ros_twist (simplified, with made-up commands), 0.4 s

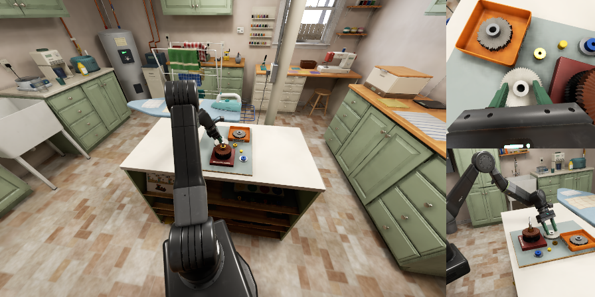R 643 -288 44, -4 -49 -87, -100 9 0, 52. Camera -89 -30 669, 70 -26 -67, -35 -94 0

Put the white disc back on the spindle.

twist: {linear: {x: 0.000, y: -0.001, z: -0.005}, angular: {x: 0.00, y: 0.00, z: 0.00}}
gripper: {position: 0.012}
